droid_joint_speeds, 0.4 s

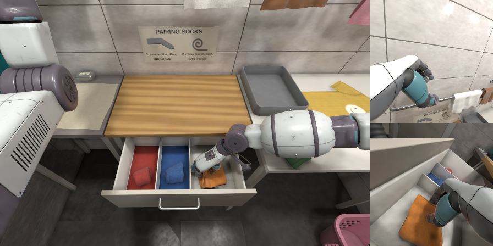R joints 98 48 -114 111 87 -34 -44, 491 -98 674, 1 -8 -100, -17 98 -8, 25, tips 22 35 153, 30 81 155, 6 80 154. L joints 96 15 1 91 50 -95 34, 845 181 1445, 23 -71 -67, -95 0 -32, 52, tips 21 -22 153, 30 -94 155, 6 -95 154. Torso joints 453. Base. Head 0 52. Camera 205 -1 1402, 62 0 -79, 0 -100 0

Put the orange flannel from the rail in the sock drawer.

[0.02, 0.02, 0.02, 0.04, 0.03, -0.03, -0.01, 0.75, 0.000, 0.000, 0.000, 0.000, 0.000, 0.000, 0.000, 0.002, 0.001, 0.00, 0.00, 0.00, 0.00, 0.00, 0.00, 0.00, 0.56, 0.000, 0.000, 0.000, 0.000, 0.000, 0.000, 0.000, 0.000, 0.000, 0.000, 0.000, 0.000, 0.000, 0.00, 0.00]
